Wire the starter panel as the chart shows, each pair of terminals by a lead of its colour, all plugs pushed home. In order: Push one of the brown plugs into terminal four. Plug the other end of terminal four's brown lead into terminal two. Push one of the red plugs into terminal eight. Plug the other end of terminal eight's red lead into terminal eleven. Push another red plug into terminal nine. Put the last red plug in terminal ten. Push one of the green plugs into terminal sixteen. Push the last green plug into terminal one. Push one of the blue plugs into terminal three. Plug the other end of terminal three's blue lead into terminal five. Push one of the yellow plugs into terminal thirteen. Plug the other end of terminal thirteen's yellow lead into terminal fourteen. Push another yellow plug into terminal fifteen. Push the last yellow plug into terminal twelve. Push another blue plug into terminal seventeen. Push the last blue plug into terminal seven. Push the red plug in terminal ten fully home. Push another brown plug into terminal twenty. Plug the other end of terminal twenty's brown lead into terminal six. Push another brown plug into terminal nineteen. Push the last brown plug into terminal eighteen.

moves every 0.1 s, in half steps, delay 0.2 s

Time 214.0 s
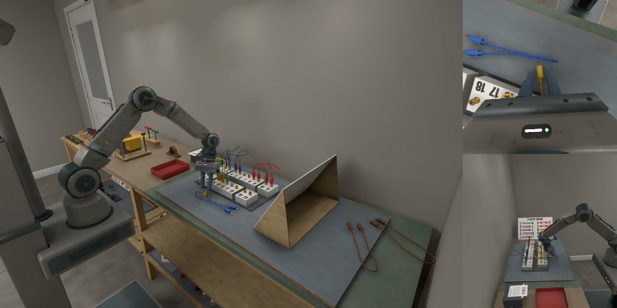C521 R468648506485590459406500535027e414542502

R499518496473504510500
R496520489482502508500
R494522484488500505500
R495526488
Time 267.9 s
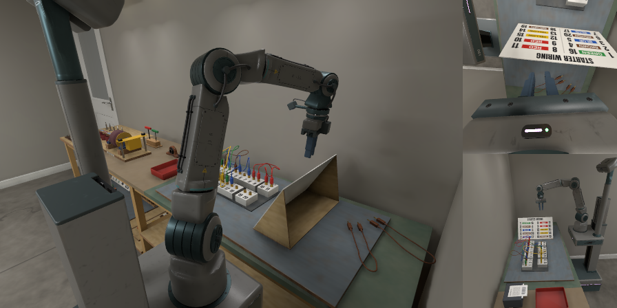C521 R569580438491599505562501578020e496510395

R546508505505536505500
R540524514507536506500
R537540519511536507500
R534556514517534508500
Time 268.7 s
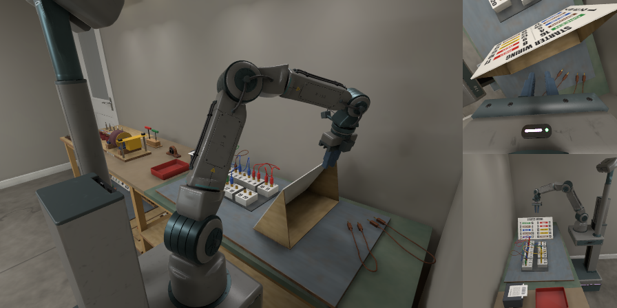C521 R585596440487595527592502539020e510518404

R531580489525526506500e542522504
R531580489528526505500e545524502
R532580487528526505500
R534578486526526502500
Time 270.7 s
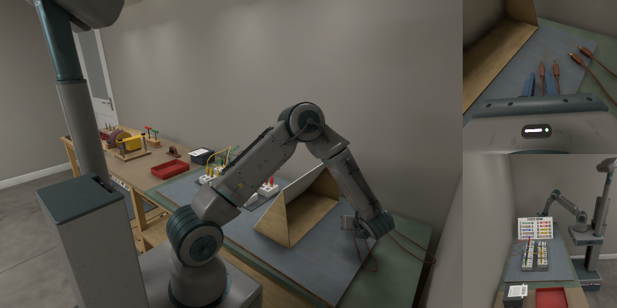C521 R608648432514561578598500482020e546542400

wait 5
R500500498
hold
hold
hold
R507514520502502499500
R515528539502504499500
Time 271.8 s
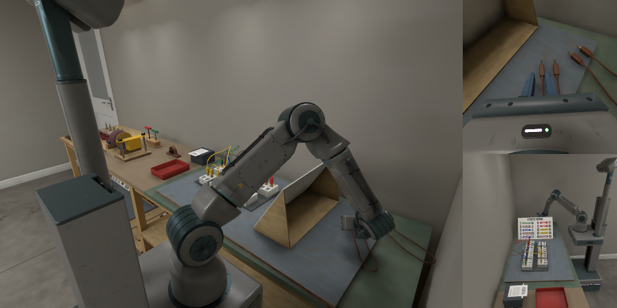C521 R608648432514561578598500482020e546543400

R514530543
R509522531
R505516515
R501514506
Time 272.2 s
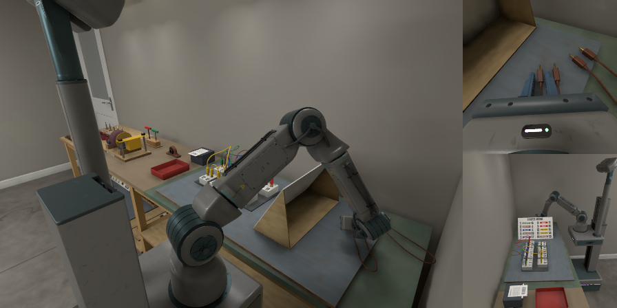C521 R611652439516560578598500480020e549547403

R500506502
hold
hold
R500506500498500500480
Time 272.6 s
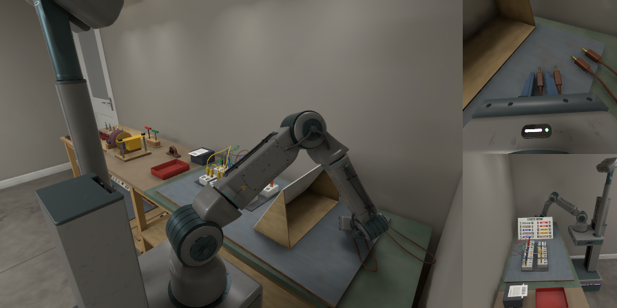C521 R611654440516560579598500480020e549548403

hold
hold
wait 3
R498472500
R496436501498500501500
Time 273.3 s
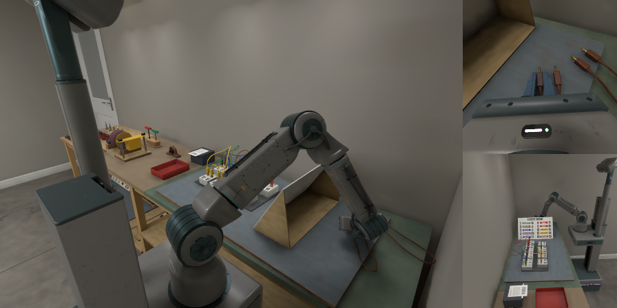C521 R611654441516560579598500480012e549548403

R486406505496498501500
R478400507492496500500e437430497
R475396508490494500500e429430497
R473392510490494500500e428434491
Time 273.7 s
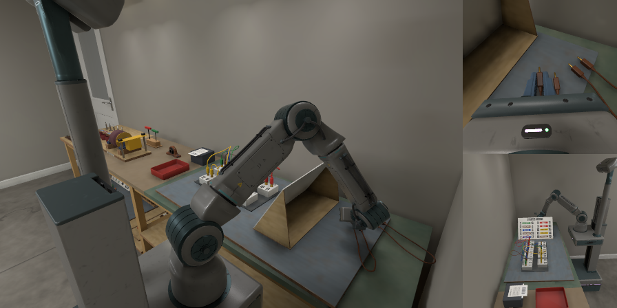C521 R609640441516562577598500481012e539536402

R473392510490494500500
R473394510490494500500
R473394510490494500500
R473392510490494500500
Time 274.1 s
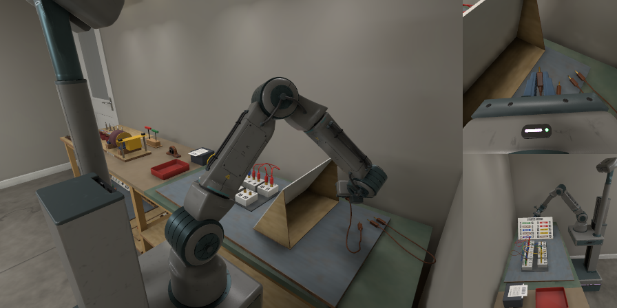C521 R603617443513568573599497485012e524523399

R473392510490494500500
R473394510490494500500
R473394510490494500500
R473394510490494500500
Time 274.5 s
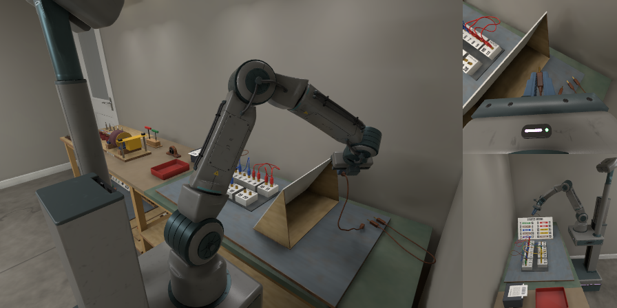C521 R597594445510573568599496489012e510514393

R473394510490494498500
R473394510490494498500
R473392510490494498500
R473392510490494500500
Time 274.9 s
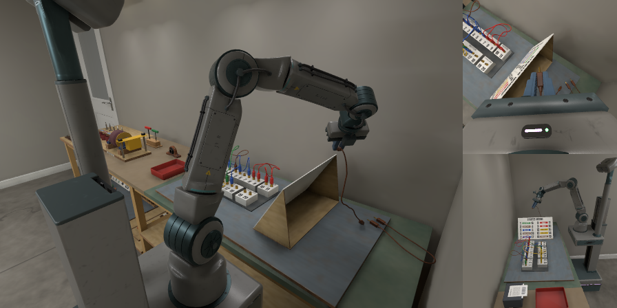C521 R592572447509578562600494494012e501510388

R475392510490494498500
R475394510490494498500
R475394510490494498500
R472394512490494498500e507506520
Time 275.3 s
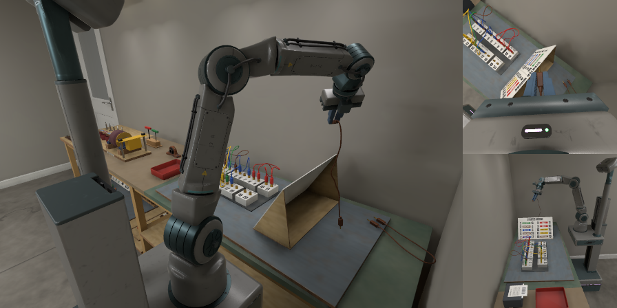C521 R586548449508582557600492498012e498509387

R472392512490494498500
R472394512490492498500
R463398510491492496500
R448408510488490497500
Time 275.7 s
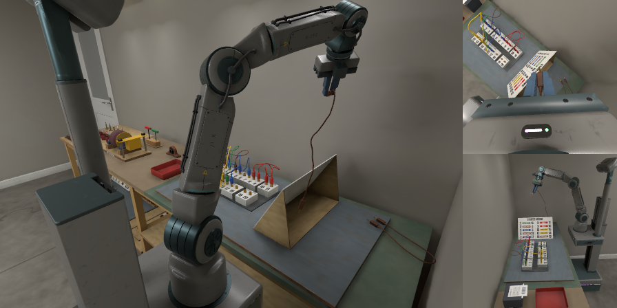C521 R580525451507586550599490503012e502511391

R422434508488488497500
R404466508488486499500
R388488504488484499500
R386504504488484499500
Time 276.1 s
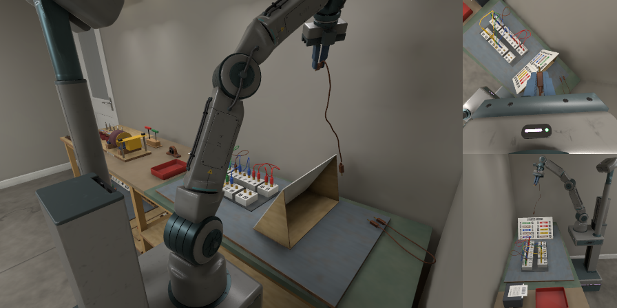C521 R567509453506590544599488512012e501511394

R388512504488484499500
R388512502488484499500
R388512502488484497500
R388512504488484497500
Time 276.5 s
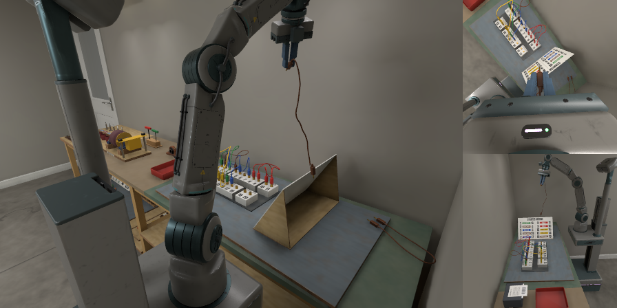C521 R542510454502593536596488524012e487506383

R388510504488484497500
R388510504488486499500
R388512504488486499500
R390516503488484497500
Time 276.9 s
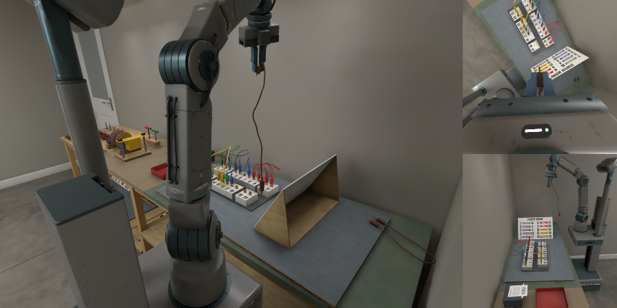C521 R518512454501596528593489536012e482504373

R395530501487480495500
R405550502485476494500
R431576504485474494500
R456596504485472494500
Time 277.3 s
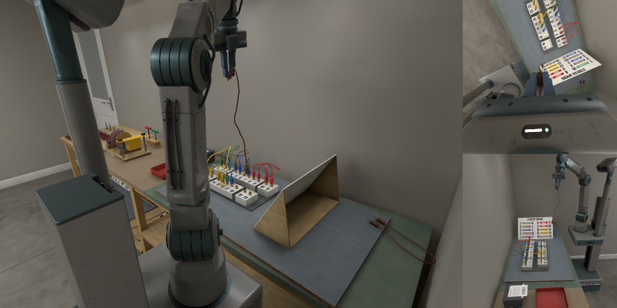C521 R495517455501598519587490548012e480504368

R477606503485470492500
R485610501485470492500
R491612502486472490500
R493610502486472490500
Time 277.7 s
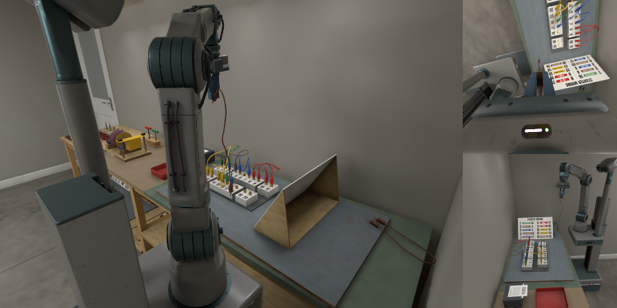C521 R487538455504600509574492566012e479504366

R491610502488472489500
R491610504488472489500
R493610502490472489500
R495608505491470487500
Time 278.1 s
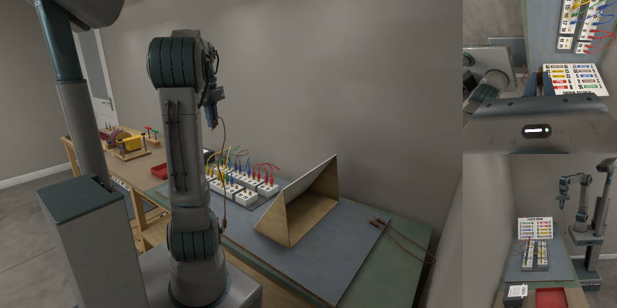C521 R485562456511599500558494581012e479504368

R498602510491470486500
R504590519491468486500
R516566535492466484500
R530540546492466484500
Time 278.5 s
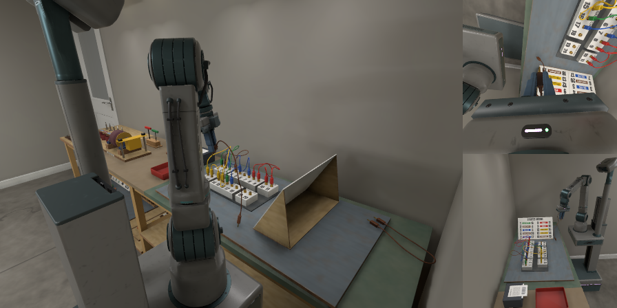C521 R484585458521598496539496592012e477505376

R540516557494466482500e485510554
R548500565496466483500
R550498565498464483500
R557506563498466483500
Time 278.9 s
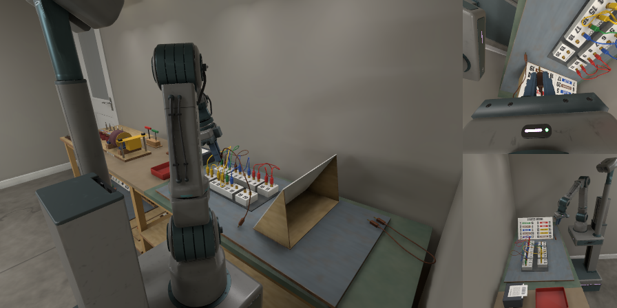C521 R491592468534594497514498599012e474507388

R559524555500466482500
R555536546500468484500
R533526524500478490500
R513510507
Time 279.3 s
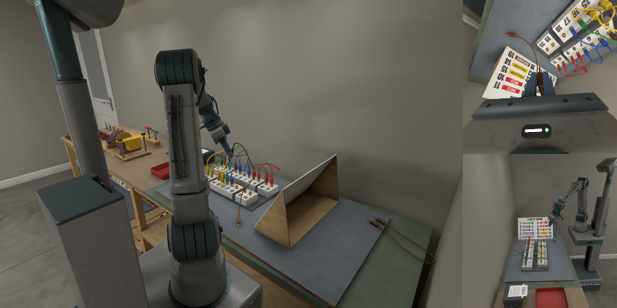C521 R502595481545589506488499599012e474509397

hold
hold
hold
R524536510502486492500
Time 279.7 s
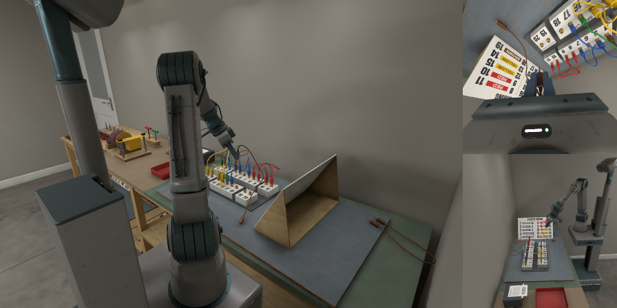C521 R505598483547588509482499598012e474509397

R549574518503472486500
R560594523504468484500
R555594519504470484500
R540594514505476489500
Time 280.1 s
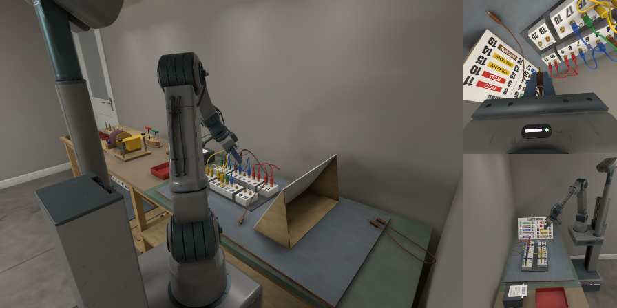C521 R512608486551585517470500595012e474512403

R525590508503484495500
R512572503
R502550500500498498500
R500532500
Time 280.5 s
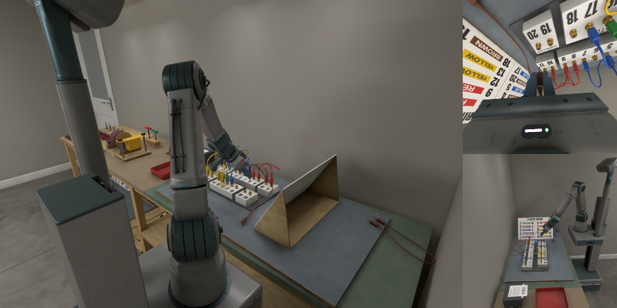C521 R519627489553581526456500590012e472517415

R500522500
R500514498
R500508498
R500504500
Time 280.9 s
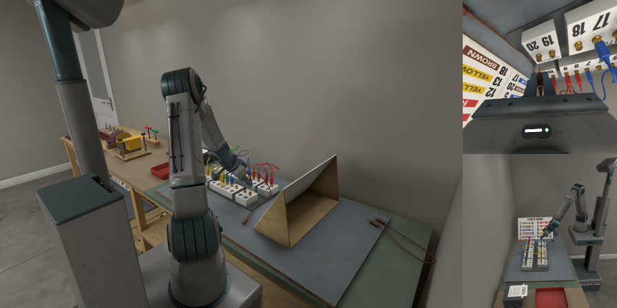C521 R519634489554580526456500590012e469520419

hold
R500502500
hold
R500500500
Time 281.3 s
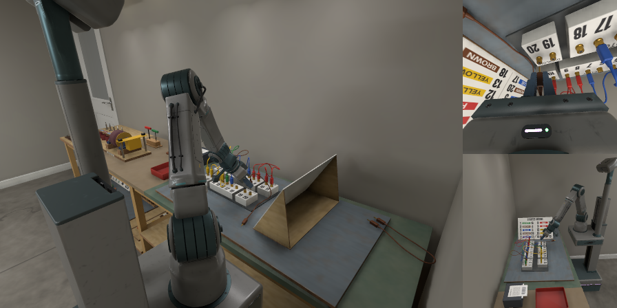C521 R519635489554580526456500590012e469520419

hold
hold
R498504500
R494510499
R496512499
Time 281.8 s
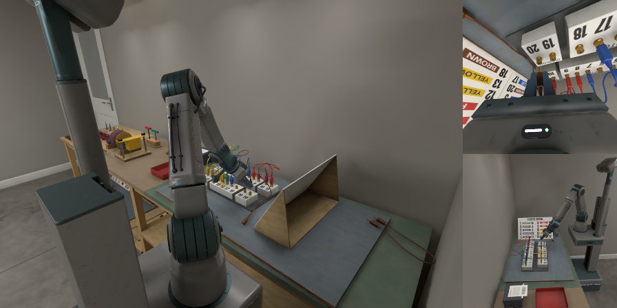C521 R519635489554580526456500590012e469521419

R498512500
R500512500
R500512500
hold
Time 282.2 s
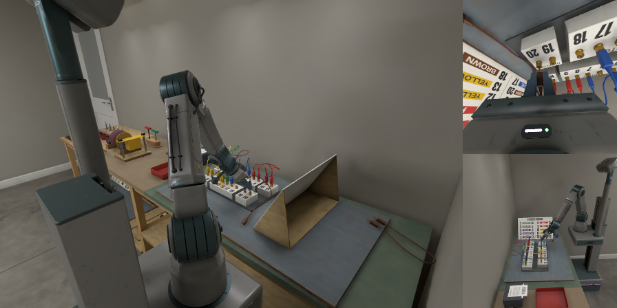C521 R519638489554580526456500590012e467522421

hold
hold
R500514500
R500522500
R500526500
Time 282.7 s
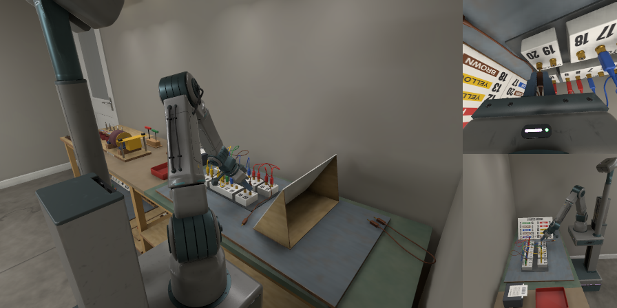C521 R519639489554580527456500590012e466523422

R500526500
R500530500
R500526500
R500524500
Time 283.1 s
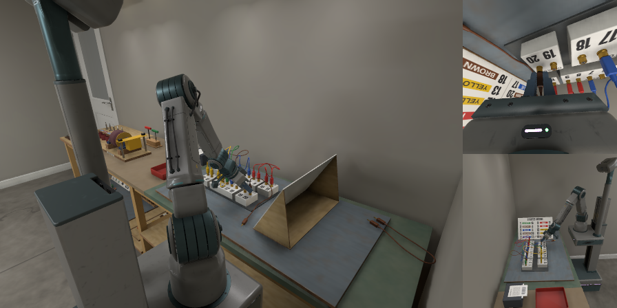C521 R519641489555579527456500590012e464525424

R500522500
R500510500
R500498500
R500494500
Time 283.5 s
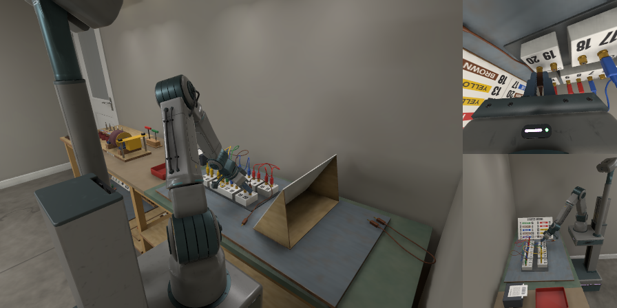C521 R519641489555579527456500590012e464525424

hold
hold
R500494500500500500510
R500494500500500500505
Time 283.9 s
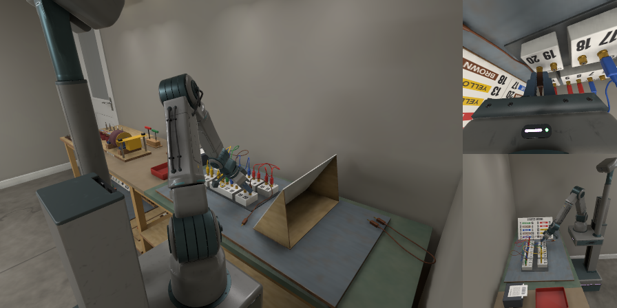C521 R519641489553580526456500590012e466524423

hold
hold
R500502498
hold
hold
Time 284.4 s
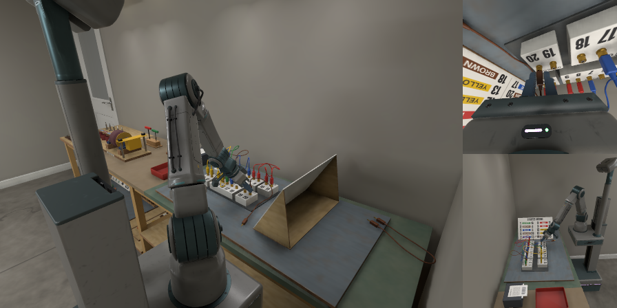C521 R519640489553580526456500590017e466523423

hold
R484478490499496504500
R471458483498490510500
R471468477496482516500
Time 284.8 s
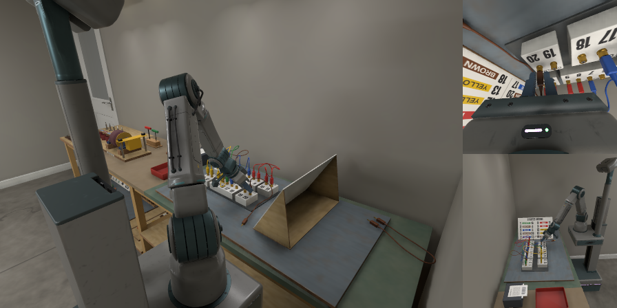C521 R518639488552581527455500589017e467522421

R478494480493474521500
R484510482490472524500
R486512480490472526500
R491514479488472524500
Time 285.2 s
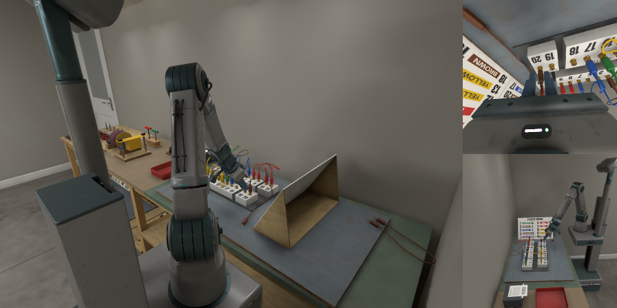C521 R512636484536588530441497581017e478515412

R493514480484472523503
R495512478478474522500
R500508475476476521500
R504506474473476518500
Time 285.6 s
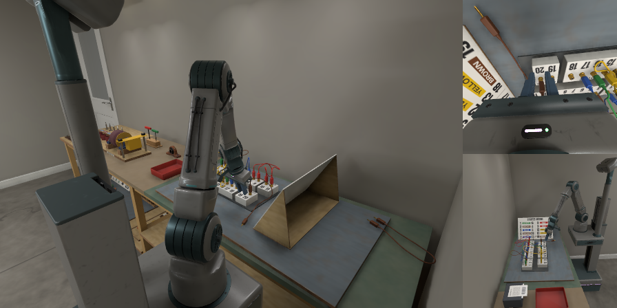C521 R511638479515596524427494568020e495515407

R509504471472478516504
R511504472468480513500
R511506470467482511500
R509508469466484512500
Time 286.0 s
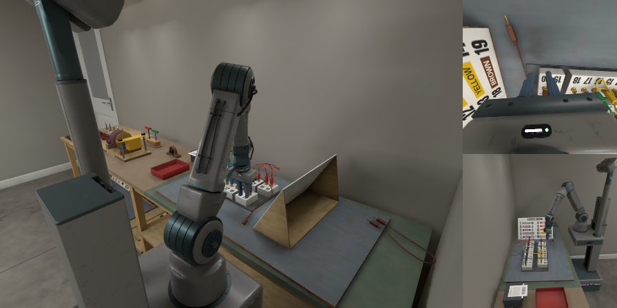C521 R512639473501600505418498557024e506518408

R507508469468486515503
R506510468467490517500
R503514470467490517500
R501514471467492517500
